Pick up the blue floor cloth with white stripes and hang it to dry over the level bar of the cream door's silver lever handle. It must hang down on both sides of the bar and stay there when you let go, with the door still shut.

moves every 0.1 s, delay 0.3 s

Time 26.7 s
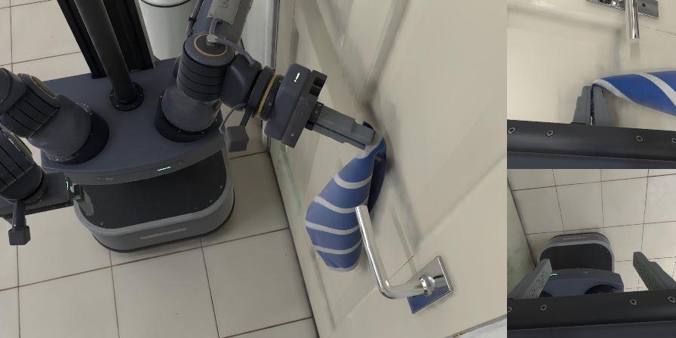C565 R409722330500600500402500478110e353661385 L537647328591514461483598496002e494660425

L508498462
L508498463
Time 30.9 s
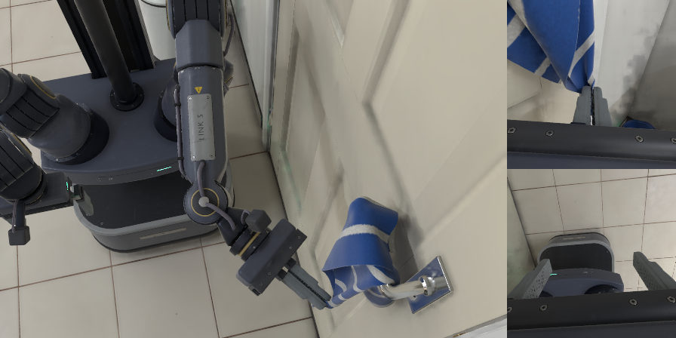C565 R409722330500600500402500478110e353661385 L526696286576517438437500423002e476661397

hold
hold
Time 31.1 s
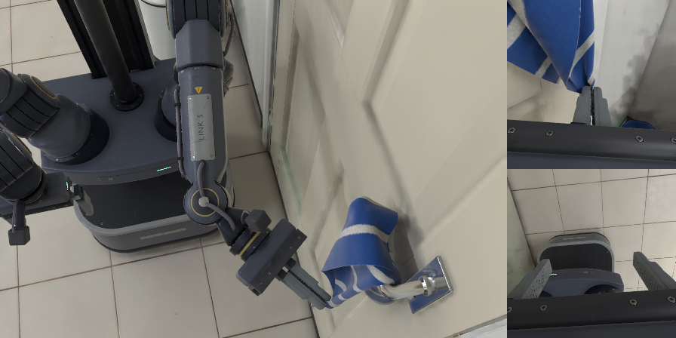C565 R409722330500600500402500478110e353661385 L526696286576517438437500423002e476661397

hold
hold
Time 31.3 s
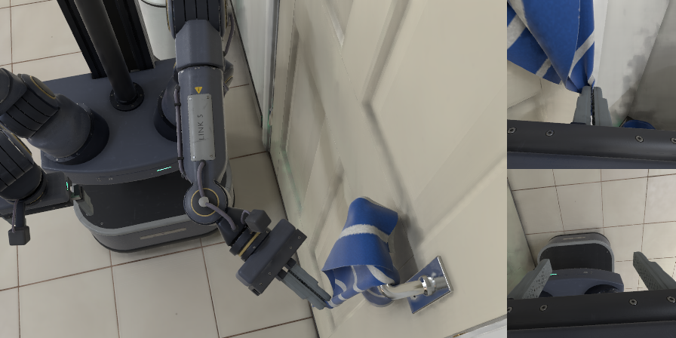C565 R409722330500600500402500478110e353661385 L526696286576517438437500423002e476661397

hold
hold
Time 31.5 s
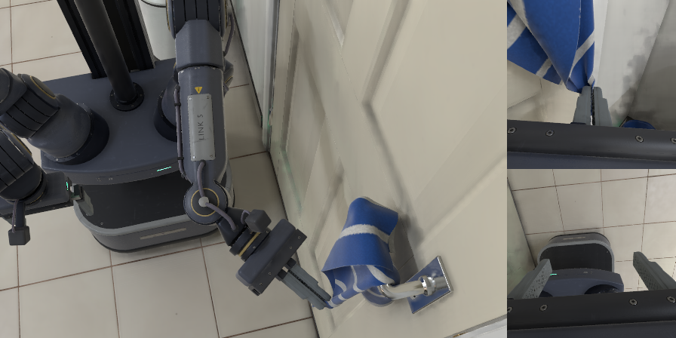C565 R409722330500600500402500478110e353661385 L526696286576517438437500423002e476661397

L500500501500500500540
L500500501500500500540
L500499501500500500540
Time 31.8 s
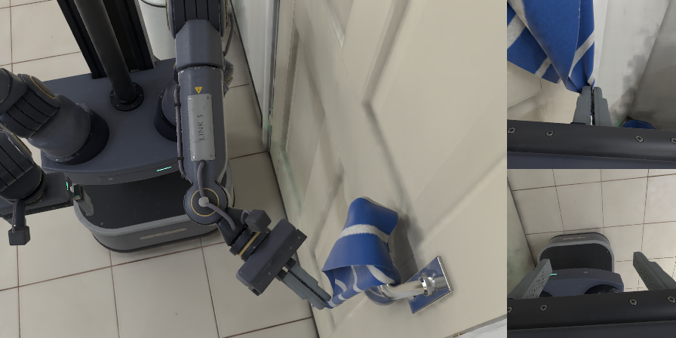C565 R409722330500600500402500478110e353661385 L526696286576517438437500423002e476661397

L500499501499500500540
L500499501499500500528
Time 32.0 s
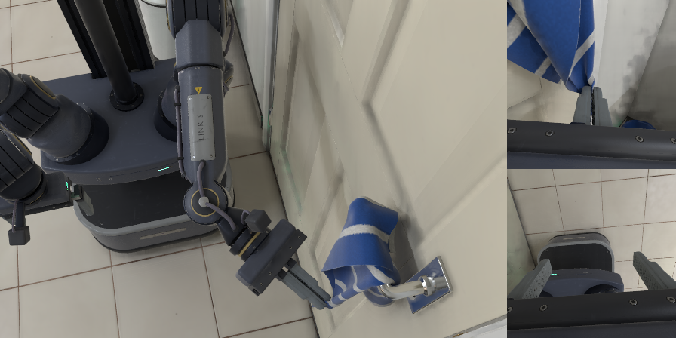C565 R409722330500600500402500478110e353661385 L526696286576517438437500423002e476661397

hold
hold
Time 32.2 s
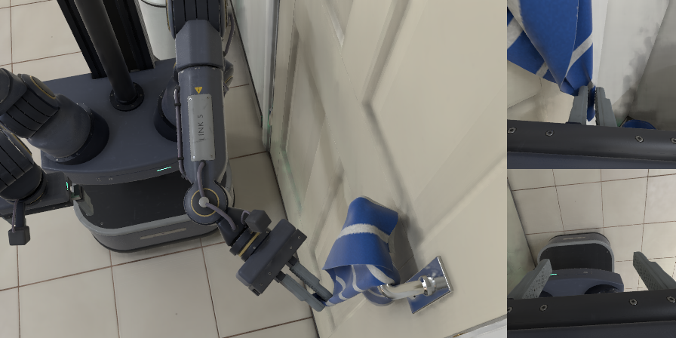C565 R409722330500600500402500478110e353661385 L526696286576517438437500423017e476661397

hold
L497501503
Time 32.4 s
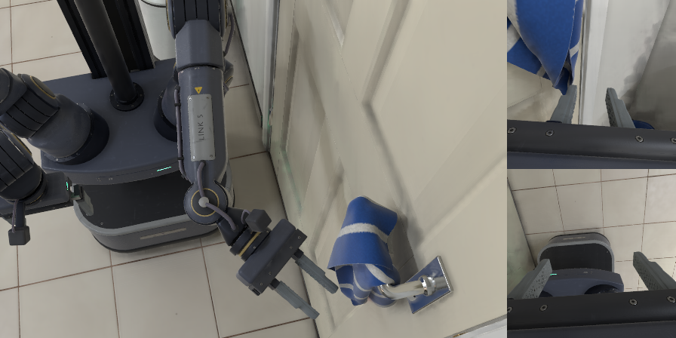C565 R409722330500600500402500478110e353661385 L526696286576517437437500423038e476661397

L491506508
L485511512
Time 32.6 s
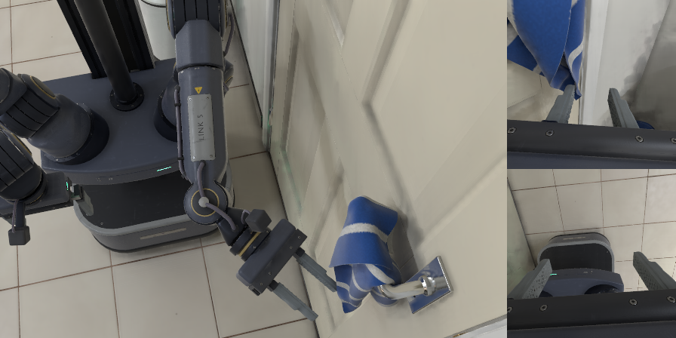C565 R409722330500600500402500478110e353661385 L526696286576517437437500423045e476661397

L481515516
L478516518
